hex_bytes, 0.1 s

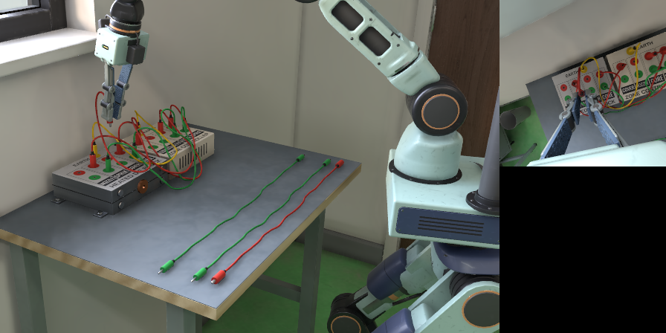R -288 449 1305, -21 98 7, 56 6 83, 13. Base. Camera 640, 1 40 92, 100 -3 0

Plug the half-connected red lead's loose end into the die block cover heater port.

8088288DF7D388E7B0FF2800800800
